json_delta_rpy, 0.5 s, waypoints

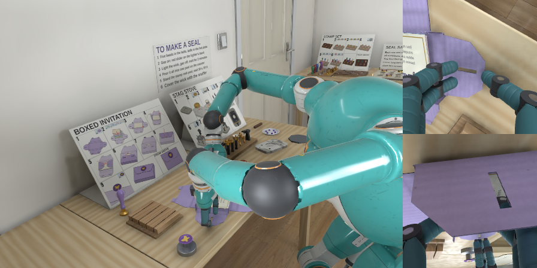R 451 -138 26, 7 46 -89, -95 29 8, 24, tips 0 -21 146, 12 20 147, -12 20 147. L 479 30 23, -8 -29 -95, 27 91 -30, 29, tips 0 23 145, 12 -23 147, -12 -23 147. Base. Camera 503 808 607, -2 -93 -37, -100 5 -7

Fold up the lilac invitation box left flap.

{"right": {"position": {"x": 0.0, "y": -2.6, "z": -14.0}, "rotation": {"roll": -0.6, "pitch": -0.4, "yaw": 0.0}, "grip": 0.21, "thumb": {"thumb_x": 0.0, "thumb_y": 0.2, "thumb_z": 0.6}, "index": {"index_x": 0.0, "index_y": 5.0, "index_z": 3.9}, "middle": {"middle_x": 0.0, "middle_y": -0.5, "middle_z": -0.5}}, "left": {"position": {"x": -0.5, "y": -11.8, "z": -1.8}, "rotation": {"roll": -0.1, "pitch": 0.4, "yaw": -0.2}, "grip": 0.25, "thumb": {"thumb_x": 0.0, "thumb_y": 2.4, "thumb_z": 1.6}, "index": {"index_x": 0.0, "index_y": 0.1, "index_z": -0.4}, "middle": {"middle_x": 0.0, "middle_y": -0.6, "middle_z": 0.8}}, "base": {"forward": 0.0, "left": -0.1, "turn_left": 0.0}}
